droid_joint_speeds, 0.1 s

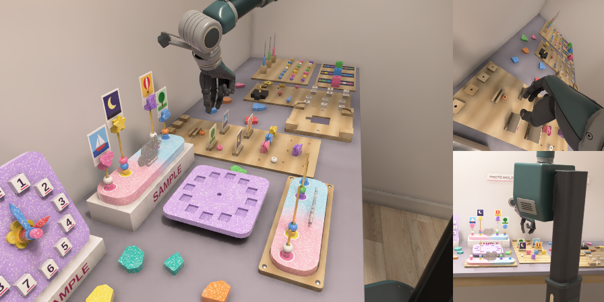R joints 80 50 -103 77 74 -98 155, 526 -374 933, 5 7 -100, -57 -82 -8, 24, tips 15 27 124, 23 66 125, 6 66 125, -10 40 66, -21 39 60. Torso joints 801. Base. Camera 669 381 1255, -20 -83 -52, -97 23 1

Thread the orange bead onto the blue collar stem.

[-0.22, -0.29, 0.07, -0.84, 0.09, 0.16, -0.18, 0.75, 0.000, 0.000, 0.000, 0.000, 0.000, 0.000, 0.000, 0.000, 0.000, 0.000, 0.000, 0.000, 0.000, 0.000, 0.000, 0.000, 0.000, 0.000, 0.00]
